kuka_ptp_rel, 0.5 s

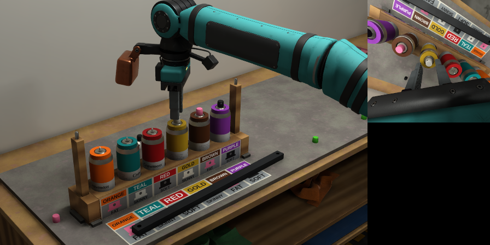R joints 7 4 82 0 94 -29, 693 -76 186, 0 0 -100, -38 92 0, 30. Base. Camera 29 897 738, 49 -75 -44, -84 -55 -1

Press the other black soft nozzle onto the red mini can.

PTP_REL {A1 2.03, A2 7.02, A3 -6.23, A4 0.03, A5 -0.83, A6 -2.03}
GRIP(31.1)
